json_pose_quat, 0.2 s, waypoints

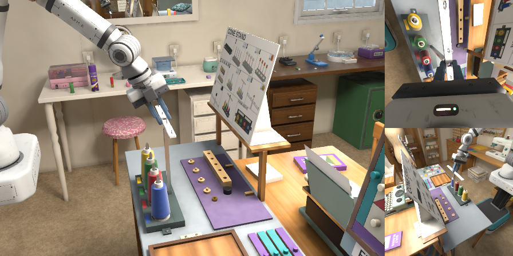R 565 -162 283, 41 -2 -91, 91 -5 41, 18. Camera 355 -1150 671, 27 88 -39, 95 -30 -3
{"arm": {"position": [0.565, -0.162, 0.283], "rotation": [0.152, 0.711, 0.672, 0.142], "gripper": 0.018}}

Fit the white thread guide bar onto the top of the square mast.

{"arm": {"position": [0.564, -0.162, 0.280], "gripper": 0.013}}
